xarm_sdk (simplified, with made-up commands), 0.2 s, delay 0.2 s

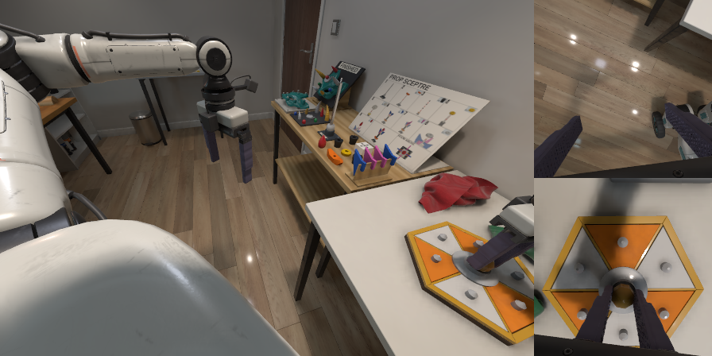R 608 -157 57, 0 0 -100, -76 65 0, 33. L 376 420 152, 0 0 -100, 0 -100 0, 128. Base. Camera 132 57 467, 56 52 -64, 68 -74 0
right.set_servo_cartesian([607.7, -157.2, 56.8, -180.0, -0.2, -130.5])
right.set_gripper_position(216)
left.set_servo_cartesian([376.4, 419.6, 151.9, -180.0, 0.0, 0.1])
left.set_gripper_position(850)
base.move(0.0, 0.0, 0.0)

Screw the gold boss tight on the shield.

right.set_servo_cartesian([609.0, -157.2, 55.7, -180.0, -0.2, -177.4])
right.set_gripper_position(153)
left.set_servo_cartesian([376.8, 419.7, 151.8, -180.0, 0.0, 0.1])
base.move(0.0, 0.1, 0.0)
